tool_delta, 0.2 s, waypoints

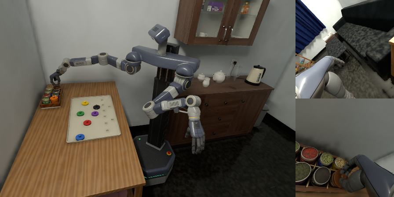R -743 719 1339, 0 100 -1, -100 0 3, 9, tips 15 34 124, 23 57 125, 6 58 125, -10 43 56, -22 42 51. L 298 671 685, 0 100 0, -18 0 98, 96, tips 15 12 123, 21 -106 124, 4 -106 125, -13 -107 122, -28 -104 102. Base. Camera 817, 4 50 86, 100 -9 0

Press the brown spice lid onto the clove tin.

R500500515501499500491t502516495i499491497m500493497r500500500l501499501 L500500500500500501500 B500500500
